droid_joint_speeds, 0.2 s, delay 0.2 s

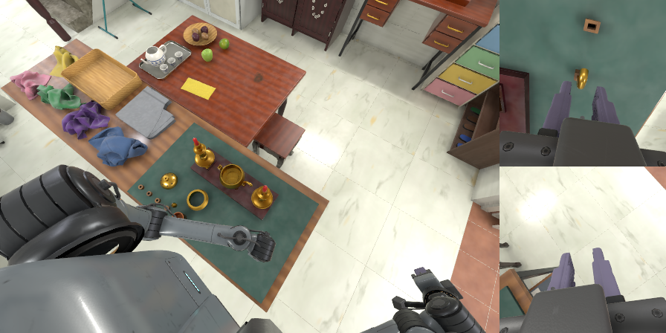R joints 1 -1 21 113 -6 -79 2, 509 -403 316, 54 -17 -82, -29 -96 0, 26. L joints -8 12 -52 101 -13 -89 -13, 215 8 119, 0 4 -100, -98 -20 0, 29. Torso joints 670. Base. Camera 199 40 978, 25 26 -93, 72 -70 0

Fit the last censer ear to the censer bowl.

[0.00, 0.00, 0.00, 0.00, 0.00, 0.00, 0.00, 0.72, 0.09, 0.02, -0.09, -0.20, 0.01, 0.12, 0.03, 0.69, 0.000, 0.000, 0.000, 0.00]
